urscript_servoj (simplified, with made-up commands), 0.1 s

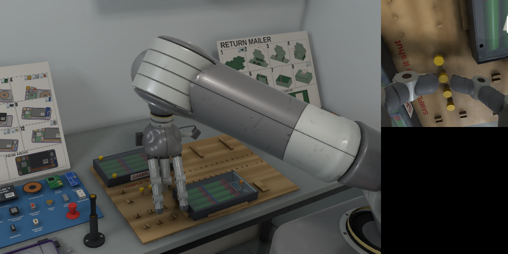R joints -58 68 -65 99 47 77 140, 601 139 29, -4 1 -100, -97 23 4, 12, tips 0 -19 157, 30 124 158, 0 16 160, -30 125 157. Torso joints 756. Camera -261 594 720, 75 -47 -47, -49 -87 7
servoj([-1.0066, 1.1899, -1.1290, 1.7205, 0.8257, 1.3498, 2.4500])
rq_move(234)
set_thumb([0.000, -0.019, 0.157])
set_index([0.030, 0.124, 0.158])
set_middle([0.000, 0.016, 0.160])
set_ring([-0.030, 0.125, 0.157])
set_torso([0.756])

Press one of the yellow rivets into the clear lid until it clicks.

servoj([-1.0050, 1.1936, -1.1259, 1.7206, 0.8331, 1.3448, 2.4486])
rq_move(231)
set_thumb([0.000, -0.020, 0.158])
set_index([0.030, 0.125, 0.157])
set_middle([0.000, 0.017, 0.160])
